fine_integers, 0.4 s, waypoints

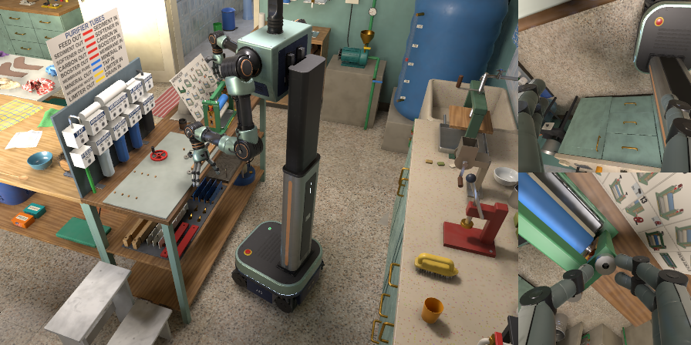R 646 -318 237, 0 0 -100, 93 -36 0, 23, tips 0 -21 146, 12 19 146, -12 19 146. L 224 312 77, -36 17 -92, -5 -99 -16, 126, tips 0 75 145, 12 -74 147, -12 -74 147. Base. Camera -841 1397 1293, 45 -64 -62, -82 -57 -1
64571,-31799,23724,25919,17698,51,2332,0,-2119,14569,1152,1942,14638,-1152,1905,14619,22355,31203,7663,-29225,334,5568,12610,0,7513,14545,1152,-7408,14653,-1152,-7408,14653,0,0,0

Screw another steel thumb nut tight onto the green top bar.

64581,-31966,23717,15275,27445,36,1340,0,-1755,14571,1152,1602,14639,-1152,1580,14622,22370,31218,7650,-29221,332,5562,12610,0,7515,14544,1151,-7410,14652,-1151,-7410,14652,2,14,-2
